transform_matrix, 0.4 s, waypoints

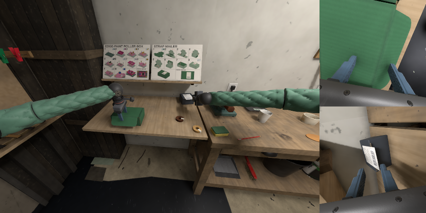R 925 -421 120, 90 -3 -44, -44 2 -90, 33. L 806 156 85, 16 -3 -99, -96 23 -16, 70. Base. Head -8 31. Camera 151 -16 538, 84 -12 -52, -14 -99 0
right matrix: -0.037 -0.436 0.899 0.925 -0.999 0.017 -0.033 -0.421 -0.001 -0.900 -0.436 0.120; gripper: 0.033
left matrix: -0.229 -0.960 0.160 0.806 -0.973 0.227 -0.030 0.156 -0.008 -0.163 -0.987 0.085; gripper: 0.070
base: 0.000 0.000 0.000
head: -0.141 0.540

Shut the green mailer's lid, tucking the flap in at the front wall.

right matrix: -0.037 -0.436 0.899 0.925 -0.999 0.017 -0.033 -0.420 -0.001 -0.900 -0.437 0.120
left matrix: -0.233 -0.963 0.138 0.804 -0.973 0.231 -0.030 0.155 -0.003 -0.141 -0.990 0.078
head: -0.138 0.540
